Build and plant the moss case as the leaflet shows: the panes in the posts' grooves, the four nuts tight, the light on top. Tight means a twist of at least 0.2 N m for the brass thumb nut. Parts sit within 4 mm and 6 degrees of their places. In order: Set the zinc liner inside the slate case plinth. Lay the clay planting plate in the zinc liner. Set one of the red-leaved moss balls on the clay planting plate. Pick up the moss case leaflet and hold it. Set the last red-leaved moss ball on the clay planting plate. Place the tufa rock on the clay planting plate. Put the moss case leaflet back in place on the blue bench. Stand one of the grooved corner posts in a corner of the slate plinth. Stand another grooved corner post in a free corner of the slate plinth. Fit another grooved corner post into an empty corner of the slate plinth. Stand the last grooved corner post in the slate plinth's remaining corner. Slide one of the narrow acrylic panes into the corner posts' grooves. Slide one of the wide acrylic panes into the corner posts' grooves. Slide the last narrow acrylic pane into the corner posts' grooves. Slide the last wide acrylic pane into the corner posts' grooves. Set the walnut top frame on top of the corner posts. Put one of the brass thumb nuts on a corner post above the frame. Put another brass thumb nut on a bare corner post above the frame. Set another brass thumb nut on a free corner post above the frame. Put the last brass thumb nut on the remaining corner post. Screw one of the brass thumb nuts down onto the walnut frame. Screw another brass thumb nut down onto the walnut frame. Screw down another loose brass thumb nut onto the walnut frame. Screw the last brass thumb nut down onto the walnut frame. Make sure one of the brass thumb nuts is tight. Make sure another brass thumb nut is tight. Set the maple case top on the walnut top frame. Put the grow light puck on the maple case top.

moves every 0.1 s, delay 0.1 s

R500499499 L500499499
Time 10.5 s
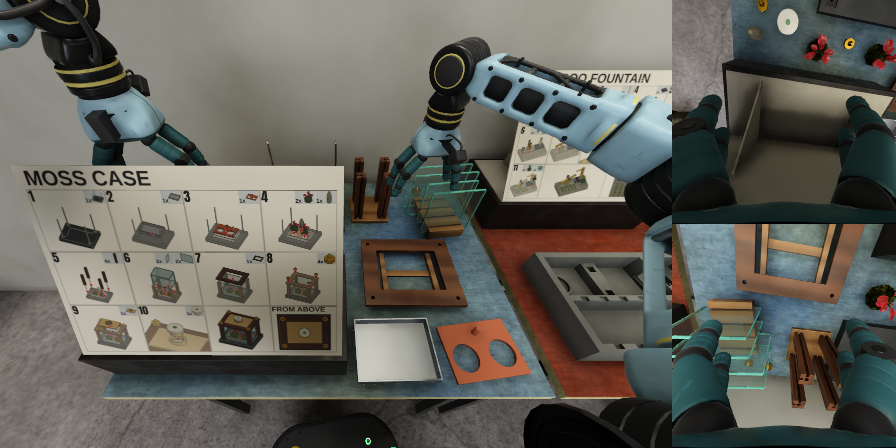C547 R546585356500600499401500486112t519434631i519566631m481566631r481434631e595540298 L430562329500600500599500515112t519566631i519434631m481434631r481566631e393519263 E492548

L500493499
L500482498
L500466498
L500451498
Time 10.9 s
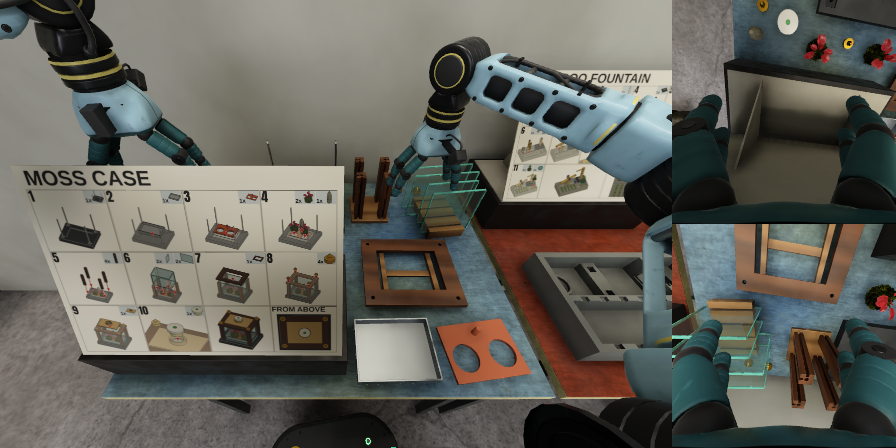C548 R546585356500600499401500486112t519434631i519566631m481566631r481434631e595540298 L430559329500600500599500515112t519566631i519434631m481434631r481566631e394518263 E492548

L500442498
L501438499
L501444498e526478504
L501454498e526478502
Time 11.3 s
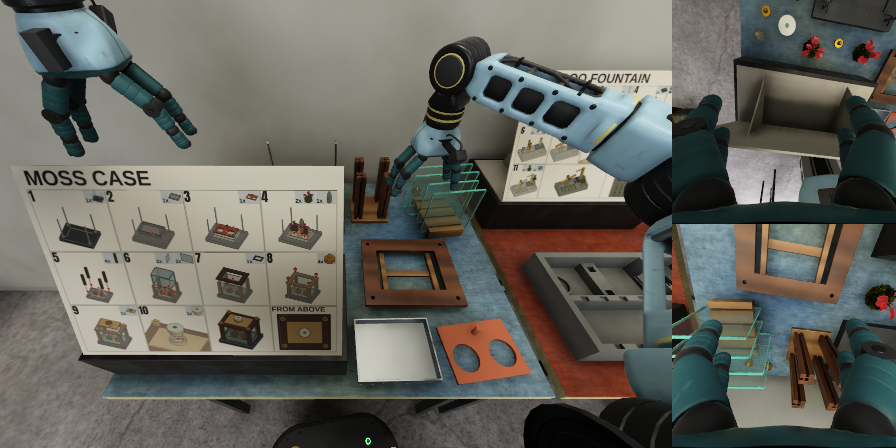C547 R546585356500600499401500486112t519434631i519566631m481566631r481434631e595540298 L430541329500600500599500515112t519566631i519434631m481434631r481566631e399513263 E492548

L500469498e520483500
L500482498
hold
hold
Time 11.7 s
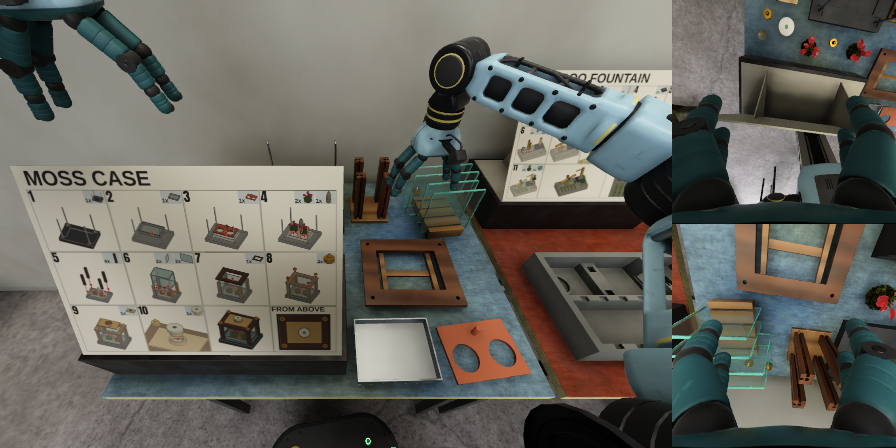C547 R546585356500600499401500486112t519434631i519566631m481566631r481434631e594540298 L430531329500600500599500515112t519566631i519434631m481434631r481566631e405508263 E492548

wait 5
L499500498
hold
hold
L500499498
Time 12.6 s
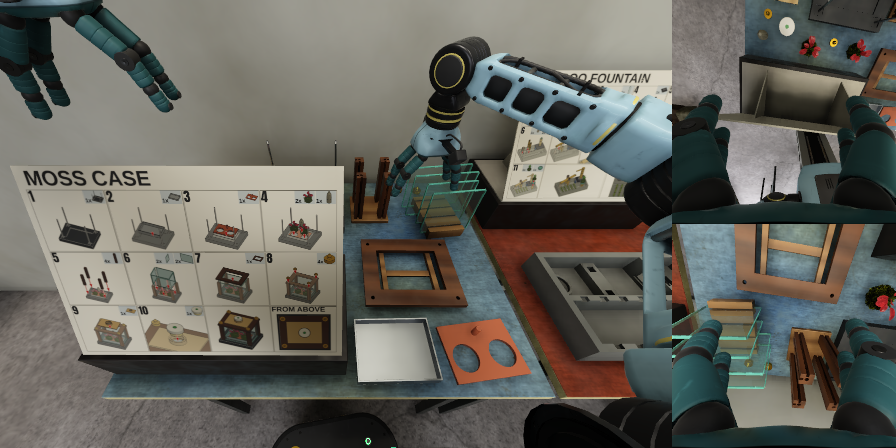C547 R546585356500600499401500486112t519434631i519566631m481566631r481434631e595540298 L430531329500600500599500515112t519566631i519434631m481434631r481566631e405507263 E492548

hold
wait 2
R500494499e499495501 L500494498e501494501
R500485499e499486501 L500485498e501486501
R500476498e499477501 L500476498e502477502
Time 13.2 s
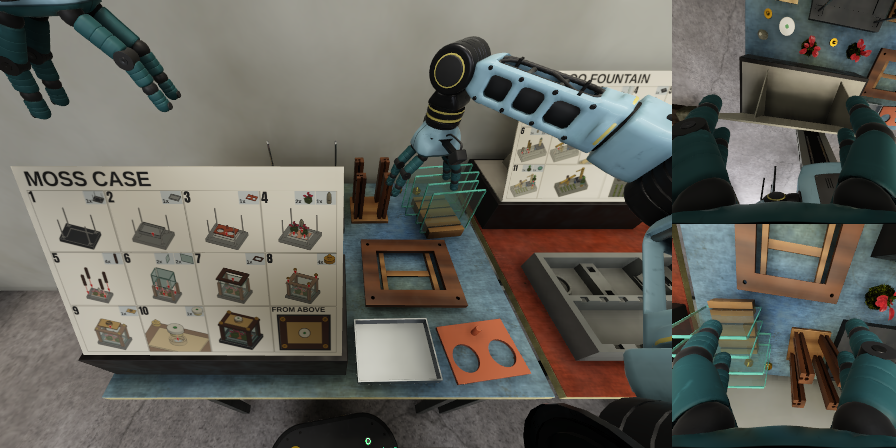C548 R546585356500600499401500486112t519434631i519566631m481566631r481434631e595541298 L430530328500600500599500515112t519566631i519434631m481434631r481566631e406508263 E492548

R500470498e498472501 L500470498e503473502
R500468498e498472501 L500469499e503472502
R500472499e498473501 L500472499e501473502
R500480499e499479501 L500481499e499479501
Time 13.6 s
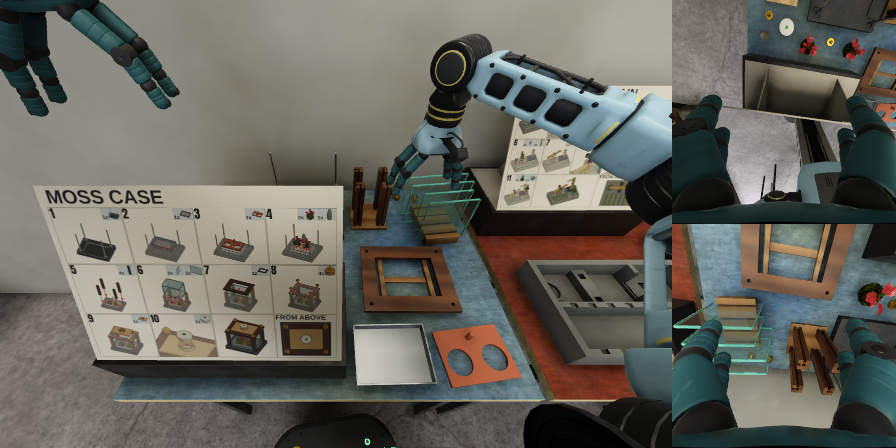C547 R546584356500600499401500486112t519434631i519566631m481566631r481434631e595541298 L430529328500600500599500515112t519566631i519434631m481434631r481566631e406508263 E492548

hold
hold
hold
hold
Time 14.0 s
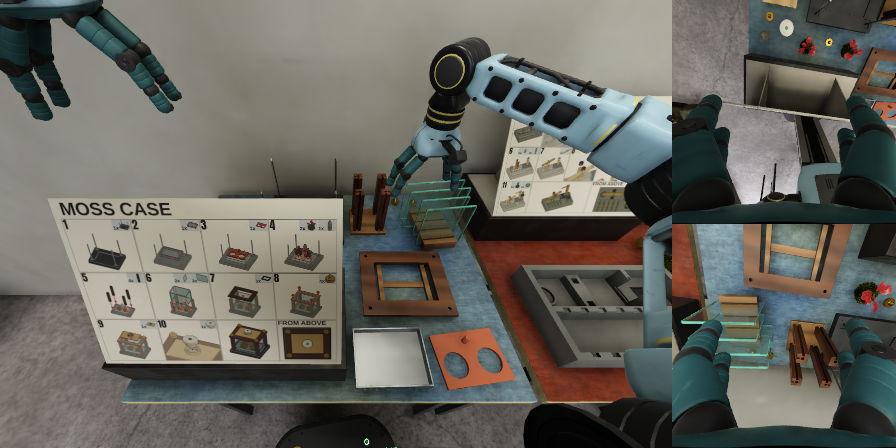C547 R546585356500600499401500486112t519434631i519566631m481566631r481434631e595540298 L430531329500600500599500515112t519566631i519434631m481434631r481566631e405507263 E492548

B499500500
B490502500
B476504500
B461506501
R499495492 L499496490 B452507501
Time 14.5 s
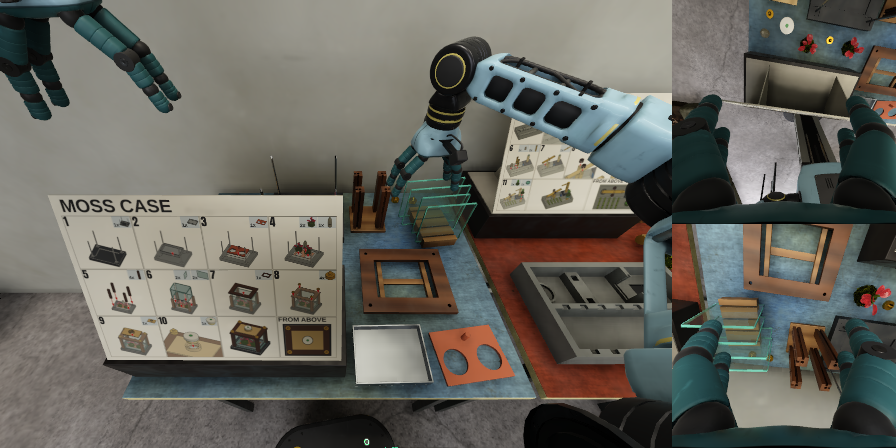C548 R546586355500600499401500486112t519434631i519566631m481566631r481434631e595540295 L430531328500600499599500515112t519566631i519434631m481434631r481566631e405507260 E492548

B452508501
B461507500
B476504500
hold
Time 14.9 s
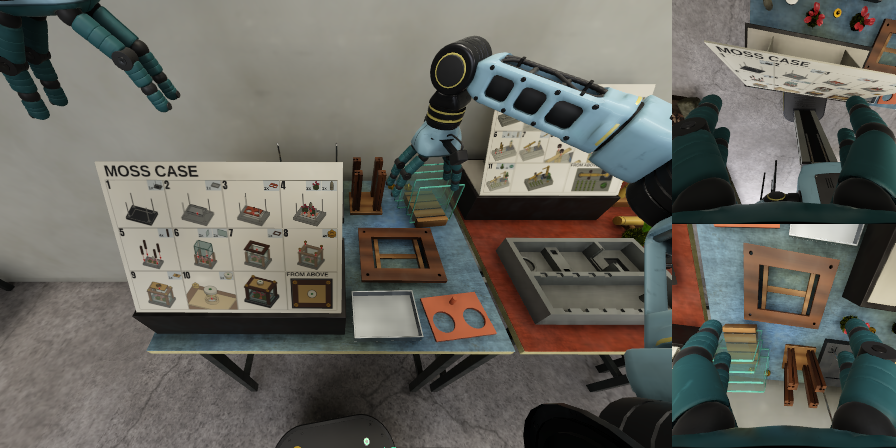C547 R546584357500600500401500486112t519434631i519566631m481566631r481434631e595540301 L430530329500600501599500514112t519566631i519434631m481434631r481566631e405507266 E492548

hold
hold
hold
hold
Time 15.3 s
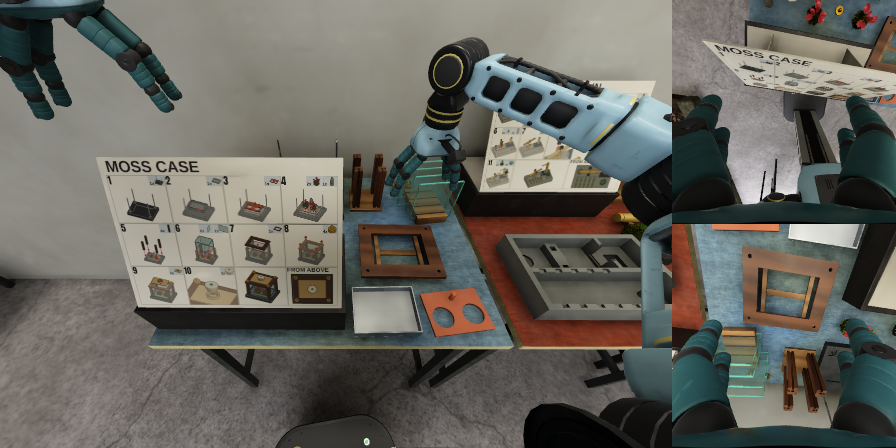C548 R546586357500600499401500486112t519434631i519566631m481566631r481434631e594540297 L430531329500600499599500515112t519566631i519434631m481434631r481566631e406507262 E492548

hold
hold
hold
hold
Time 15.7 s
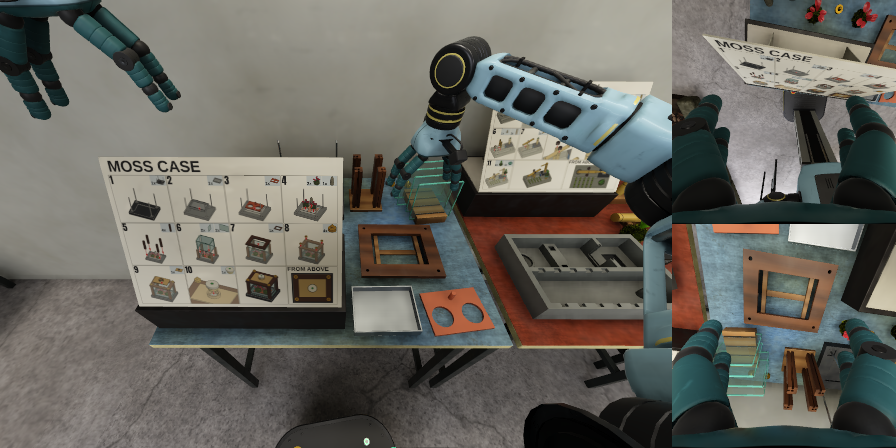C547 R546585357500600500401500486112t519434631i519566631m481566631r481434631e595540299 L430530329500600500599500515112t519566631i519434631m481434631r481566631e406507264 E492548

hold
hold
R496506487500490500500 L500499497
R491515476500478500500
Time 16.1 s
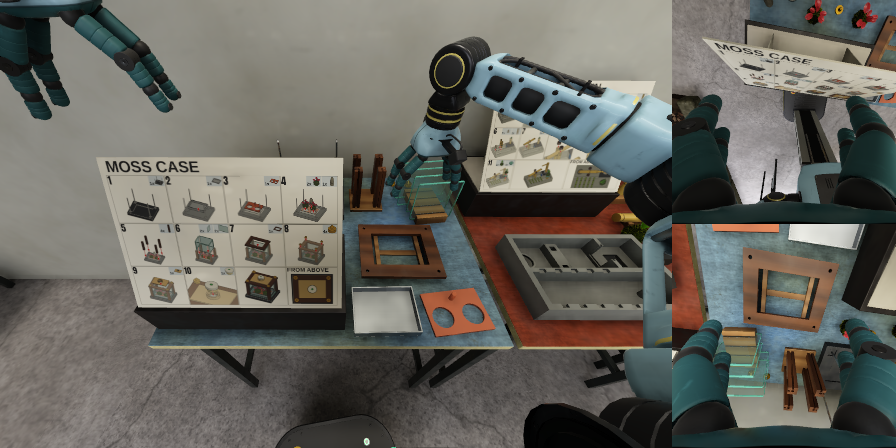C548 R546585356500600499401500486112t519434631i519566631m481566631r481434631e595540298 L430531328500600500599500515112t519566631i519434631m481434631r481566631e405507263 E492548

R484527460500463500500
R479535448500451500500
R476540438500443500500e517515489
R475544433500439500500e513514491
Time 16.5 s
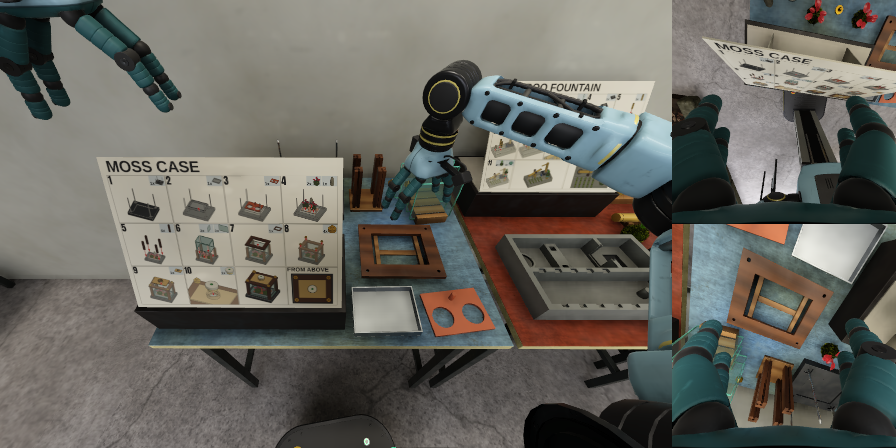C548 R541592346500600500411500454112t519434631i519566631m481566631r481434631e599543295 L430531329500600500599500515112t519566631i519434631m481434631r481566631e406507263 E492548

R474545431500437500500e509514494
R474547432499437500500e504514498
R476551439499444500500
R481555450499454500500
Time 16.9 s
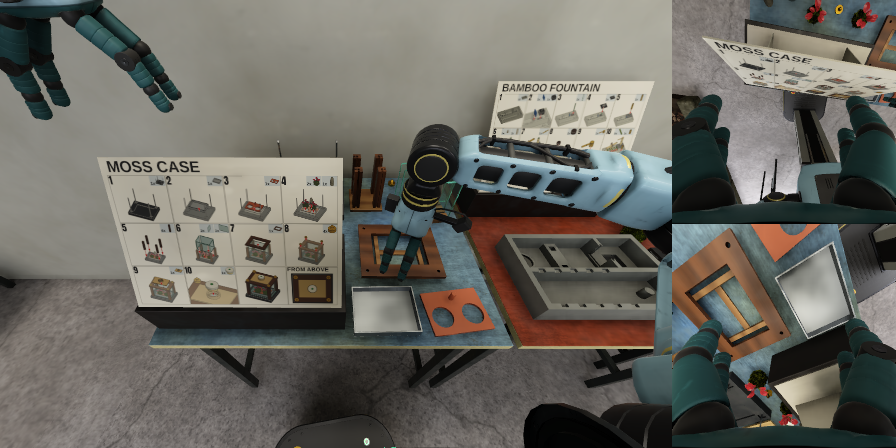C547 R533607326501600501461501408112t519434631i519566631m481566631r481434631e603548293 L430531329500600500599500515112t519566631i519434631m481434631r481566631e406507263 E492548

R488552467499470501500
R493544481499484501500
R498528492
R499514496
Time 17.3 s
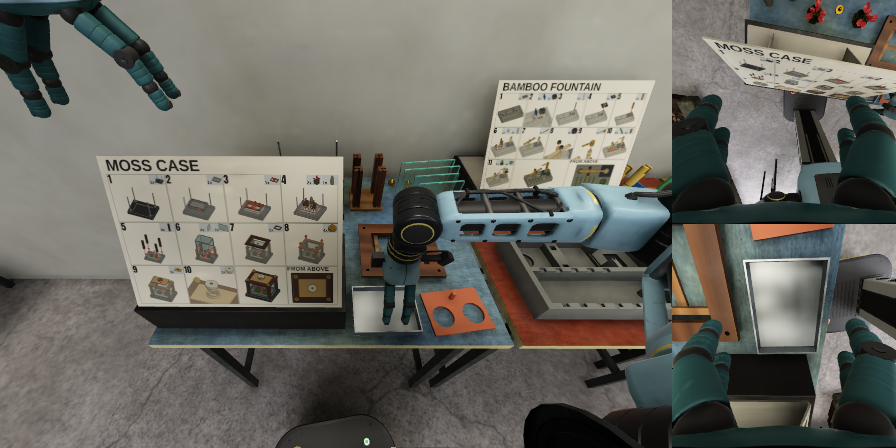C547 R528623313500600500501500400112t519434631i519566631m481566631r481434631e601554295 L430530329500600500599500515112t519566631i519434631m481434631r481566631e406507263 E492548

hold
hold
hold
hold
hold
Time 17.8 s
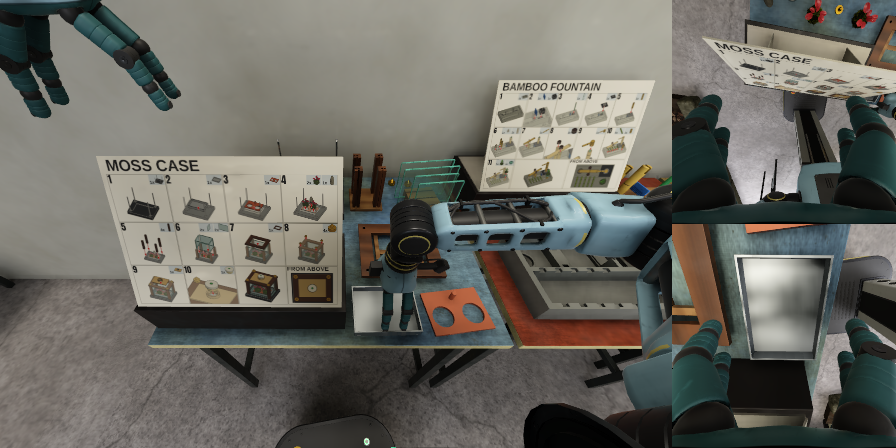C547 R528627312500600500503500400112t519434631i519566631m481566631r481434631e601555295 L430530329500600500599500515112t519566631i519434631m481434631r481566631e406507263 E492548

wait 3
R501513499500501500500
R502526500500502500500
R502536500
R501538500
R501534499
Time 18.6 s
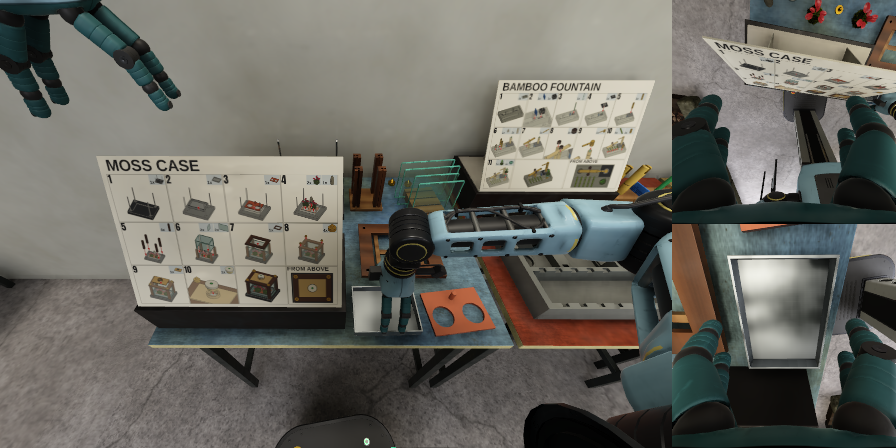C547 R528633313500600500501500400112t519434631i519566631m481566631r481434631e600558295 L430530329500600500599500515112t519566631i519434631m481434631r481566631e406507263 E492548

R501529499e492509504
R500519499e495504503
Re496503502
hold
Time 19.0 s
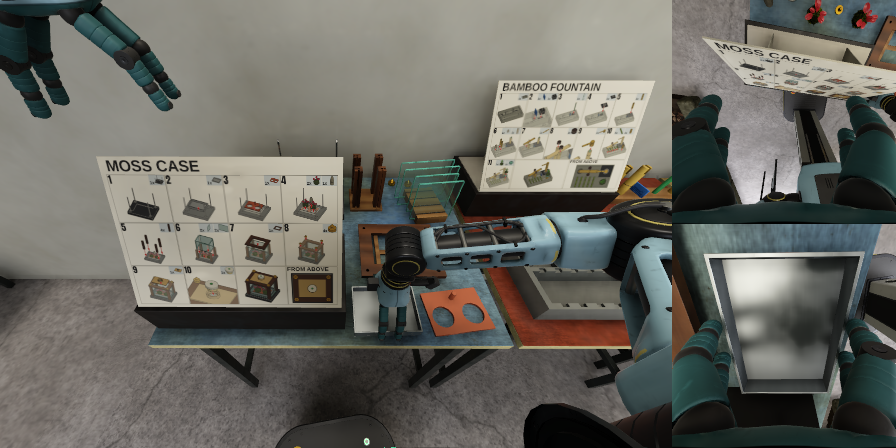C547 R529644313500600500501500400112t519434631i519566631m481566631r481434631e598562296 L430530329500600500599500515112t519566631i519434631m481434631r481566631e406507263 E492548

hold
hold
Rt500505500r500505500
hold
Rt500501501i500498501m500498501r500501501
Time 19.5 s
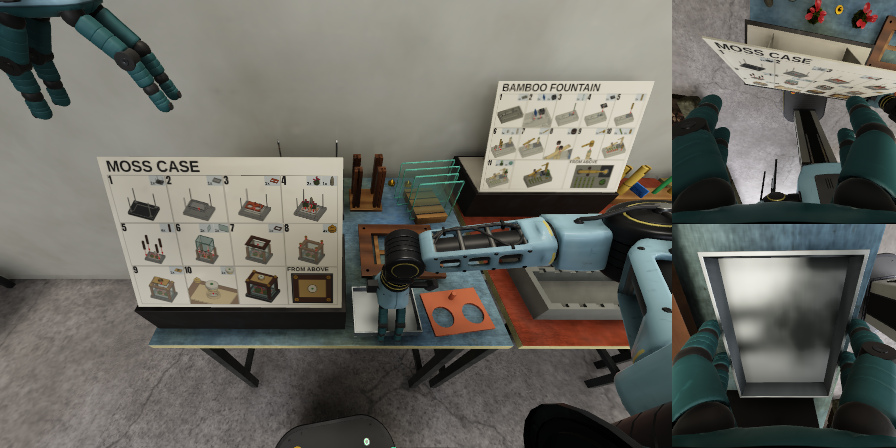C547 R529645313500600500501500400112t519435631i519567631m481567631r481435631e598562296 L430531329500600500599500515112t519566631i519434631m481434631r481566631e406507263 E492548

Rt500510504i500479506m500479506r500516505
Rt500522505i500461506m500461506r500534505
Rt500532504i500449503m500449503r500549502
hold
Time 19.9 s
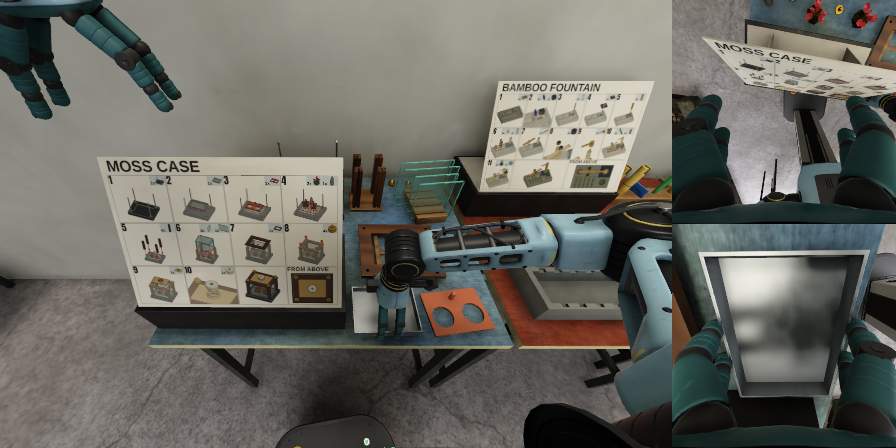C547 R529644313500600500501500400111t519437632i519564632m481564632r481437632e598562296 L430531329500600500599500515112t519566631i519434631m481434631r481566631e406507263 E492548

hold
R501488500
R502475502501501500500
R507458511501504500500
R513448521500507500500
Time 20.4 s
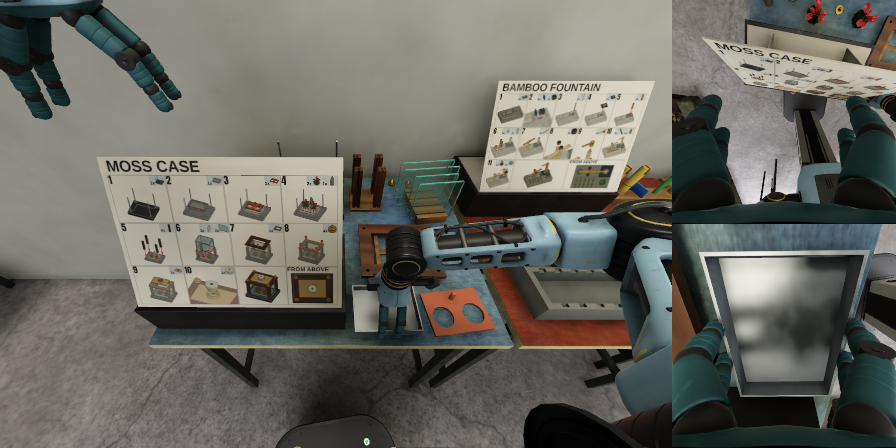C547 R529642313500600500501500400110t519438632i519564632m481564632r481438632e599561296 L430531329500600500599500515112t519566631i519434631m481434631r481566631e406507263 E492548

R520446534500511499500
R525448542500513499500
R528450548500515500500
R529451550500515500500e504482496
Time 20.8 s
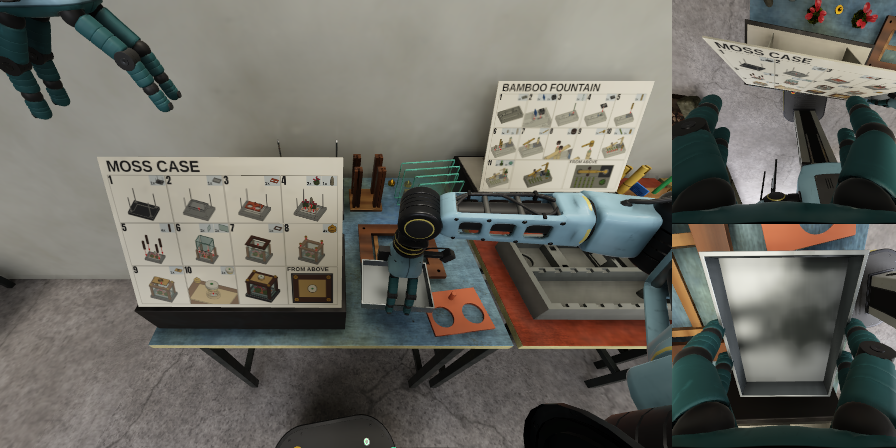C547 R534625322500600500490500400110t519438632i519564632m481564632r481438632e603555293 L430530329500600500599500515112t519566631i519434631m481434631r481566631e406507263 E492548

R529452550500515500500e499481500
R529452550501516500500
R529453550501516499500
R529453551501516499500
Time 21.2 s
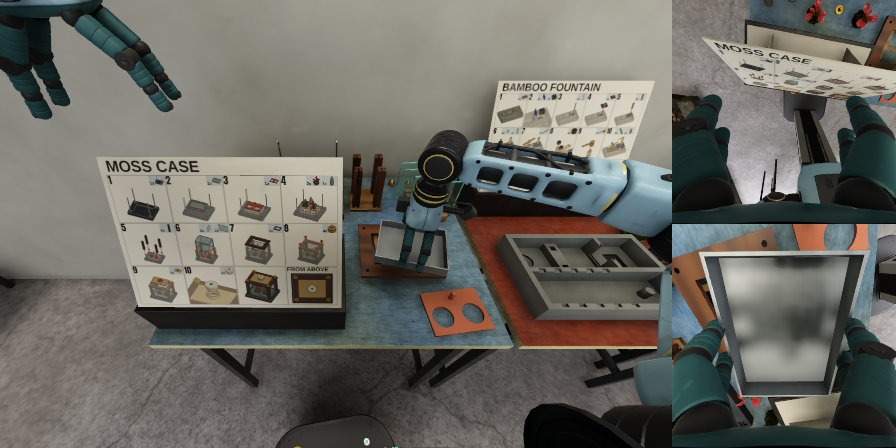C547 R544610339500600500473500404110t519438632i519564632m481564632r481438632e604549292 L430530329500600500599500515112t519566631i519434631m481434631r481566631e406507263 E492548

R528454550501515499500
R527456547501515500500
R523462539501513500500
R518471529501510499500
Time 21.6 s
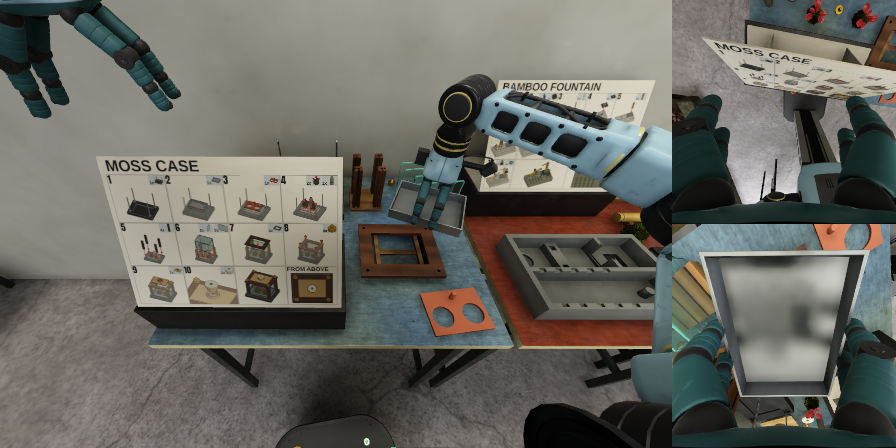C548 R553595355500600500457500410110t519438632i519564632m481564632r481438632e600545295 L430530329500600500599500515112t519566631i519434631m481434631r481566631e406507263 E492548

R511482517501506499500
R505491508
hold
hold
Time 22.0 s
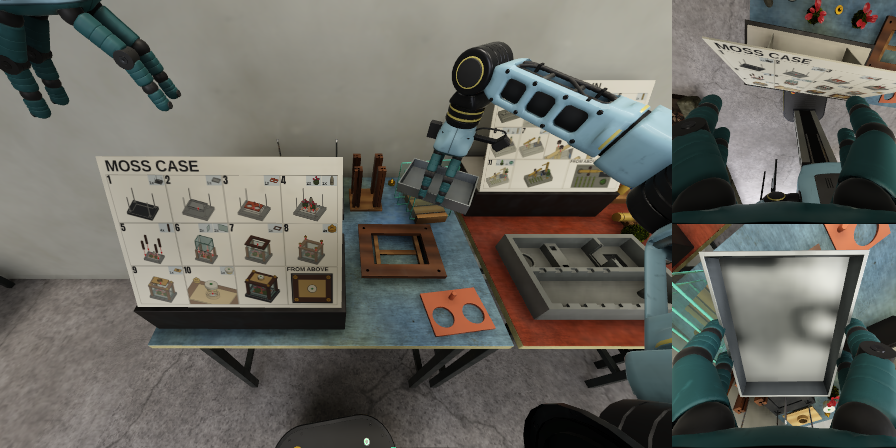C548 R558588363500600500449500414110t519438632i519564632m481564632r481438632e596542297 L430530329500600500599500515112t519566631i519434631m481434631r481566631e406507263 E492548

hold
B500500501
B504498507
B511495520
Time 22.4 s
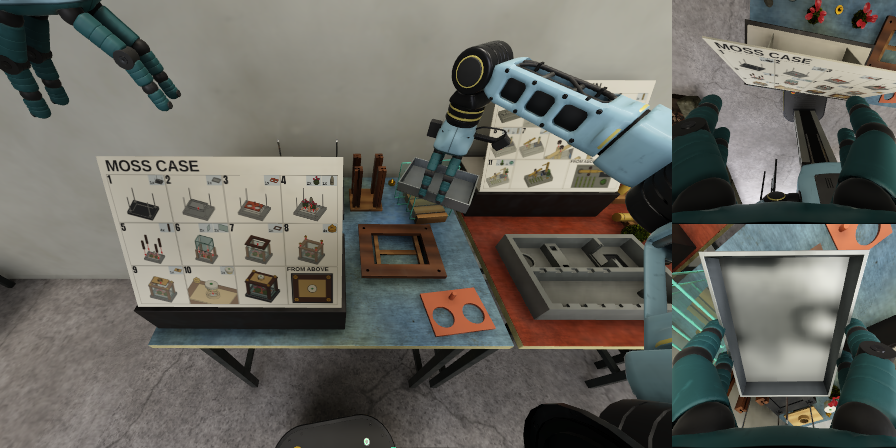C547 R558587364500600501449500414110t519438632i519564632m481564632r481438632e596542297 L430530329500600500599500515112t519566631i519434631m481434631r481566631e406507263 E492548

B519492535
B525490549
B531488559
B536486567
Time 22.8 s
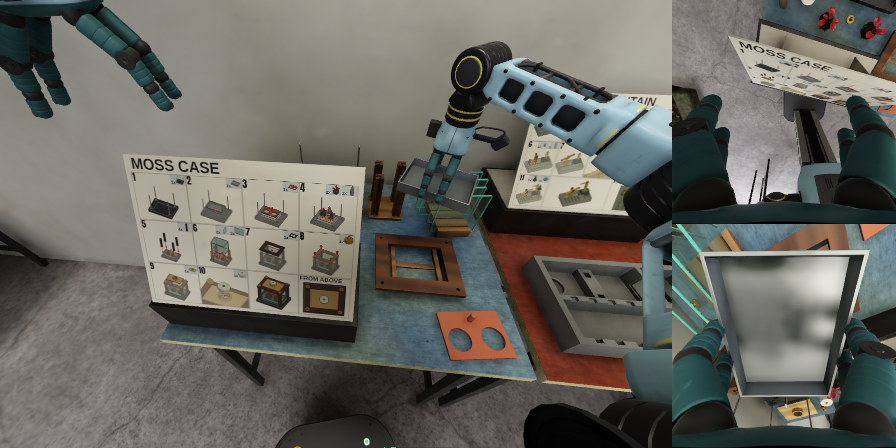C547 R558588364500600501449500414110t519438632i519564632m481564632r481438632e597542294 L430530329500600500599500515112t519566631i519434631m481434631r481566631e406507264 E492548

B538485572
B539485574
B539486573
B536486569
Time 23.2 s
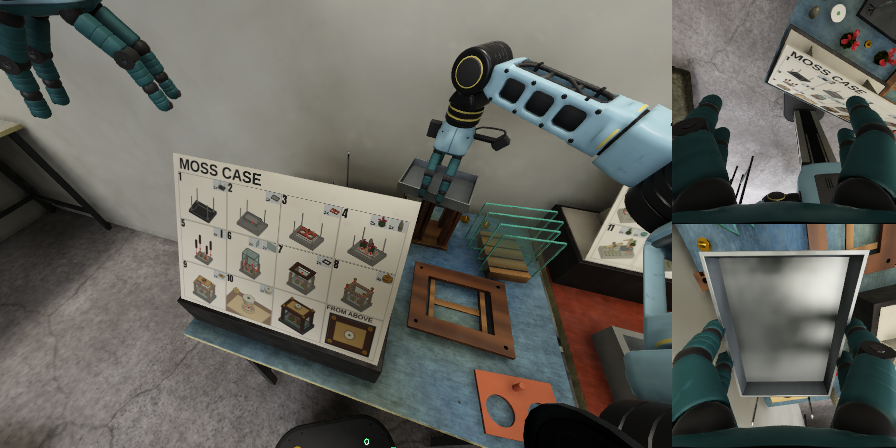C548 R558588364500600500449500414110t519438632i519564632m481564632r481438632e597542292 L430530329500600500599500515112t519566631i519434631m481434631r481566631e406507263 E492548

B532487561
B527489551
B521492539
B513495525
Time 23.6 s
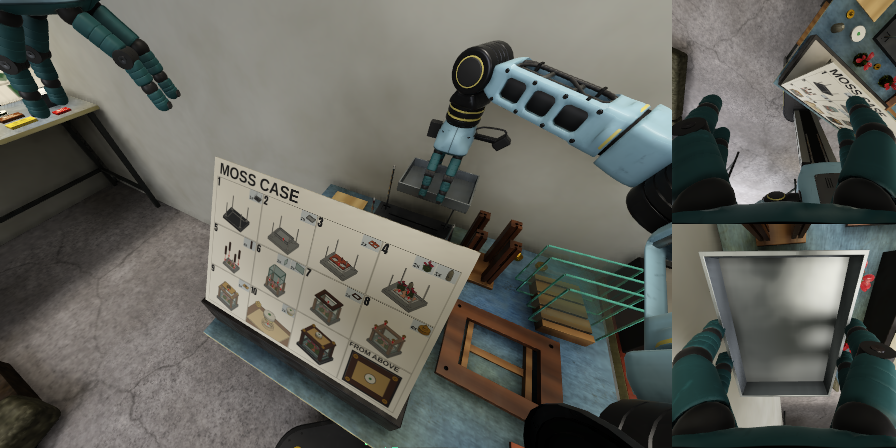C548 R558588363500600500449500414110t519438632i519564632m481564632r481438632e597542294 L430530328500600499599500515112t519566631i519434631m481434631r481566631e406507262 E492548

hold
hold
hold
hold
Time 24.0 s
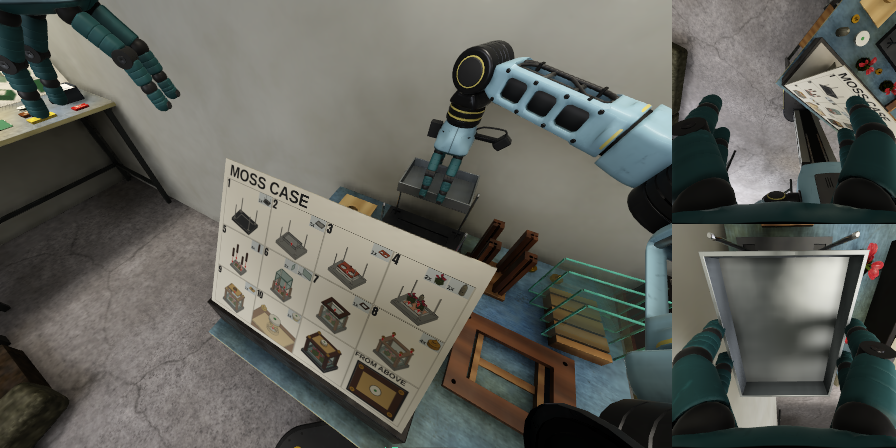C548 R558587363500600501449501414110t519438632i519564632m481564632r481438632e597542297 L430530328500600500599500515112t519566631i519434631m481434631r481566631e405507262 E492548

hold
hold
hold
hold
